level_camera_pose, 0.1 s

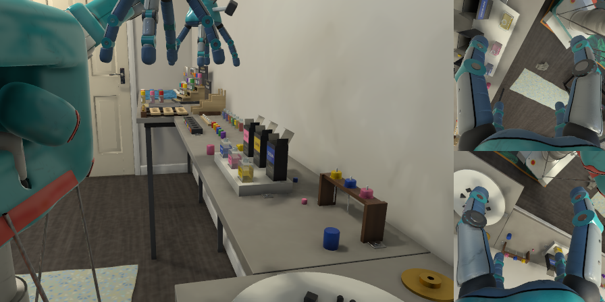R -83 -2 480, 0 100 0, 3 0 100, 126, tips 0 -73 123, 72 0 123, 0 72 123, -72 0 123. L -51 9 840, 0 100 0, -3 0 -100, 126, tips 0 73 123, 73 0 123, 0 -73 123, -73 0 123. Base. Camera 321, 0 25 97, 100 -1 0
R479499370500600500503500600126t500500500i500500500m500500500r500500500 L487502460500600500497500400126t500500500i500500500m500500500r500500500 B500500500

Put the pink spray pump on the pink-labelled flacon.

R479499370500600500502500600126 B510503457
